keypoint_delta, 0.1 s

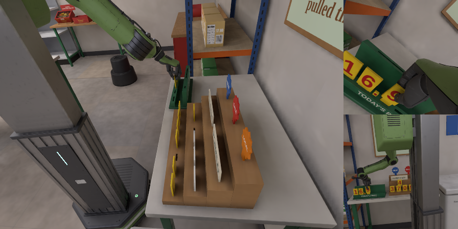R -28 482 925, 8 99 -10, 99 -9 -11, 1, tips 15 39 124, 23 54 125, 7 54 125, -10 43 55. Base. Camera 1387, -6 63 77, 100 10 0

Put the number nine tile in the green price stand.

R501504500503500500494501501t501510497i500495498m499495498r500500500 B500500500
